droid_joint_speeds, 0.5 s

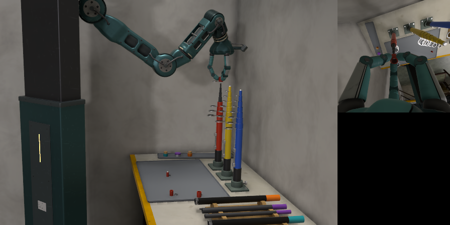R joints 45 47 93 29 -107 151, 486 -329 390, 0 0 -100, -100 -2 0, 14, tips 0 -14 151, 14 8 151, -13 8 151. Torso joints 734. Base. Camera -1062 -1232 548, 79 59 -17, 61 -80 1

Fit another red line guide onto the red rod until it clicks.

[0.00, -0.17, -0.05, -0.03, 0.19, -0.11, 1.00, 0.000, -0.012, 0.006, 0.014, 0.007, 0.007, -0.014, 0.007, 0.007, 0.000, 0.000, 0.000, 0.000]
